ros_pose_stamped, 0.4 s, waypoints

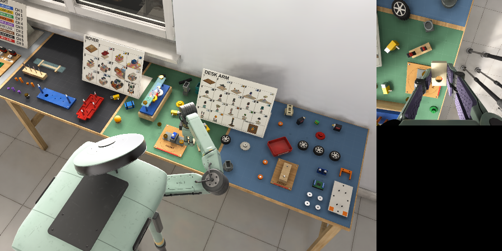R 590 -90 157, 0 0 -100, -98 -20 0, 31. Base. Camera -279 -523 1669, 51 26 -82, 41 -91 -3
pose: {position: {x: 0.5897, y: -0.0901, z: 0.1574}, orientation: {x: -0.775, y: 0.632, z: -0.002, w: 0.000}}
gripper: {position: 0.0311}
base: {forward: 0.0000, left: 0.0000, turn_left: 0.000}

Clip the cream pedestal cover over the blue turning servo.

pose: {position: {x: 0.6089, y: -0.0486, z: 0.1594}, orientation: {x: -0.895, y: 0.446, z: -0.001, w: -0.001}}
gripper: {position: 0.0196}
